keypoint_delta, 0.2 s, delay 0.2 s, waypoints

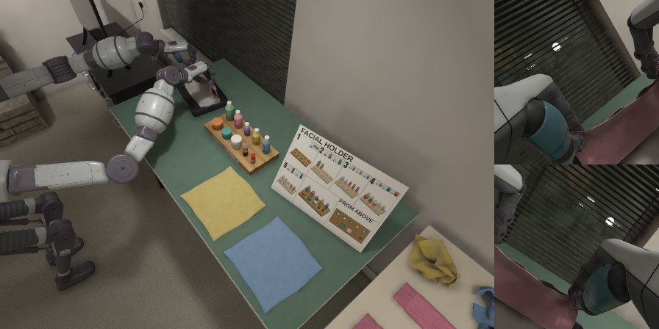R -200 922 1224, 38 87 31, 67 -49 56, 0, tips 21 51 154, 29 67 156, 6 63 155. L -297 922 1388, 45 88 17, -82 48 -31, 0, tips 20 -43 152, 26 -61 154, 5 -58 153. Base. Camera 1054, -1 80 60, 100 1 0

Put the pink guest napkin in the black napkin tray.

R486546495488507490488509490t503527489i499482493m500491495 L487546493485507494487509494t504479493i502517493m501503497 B500499500
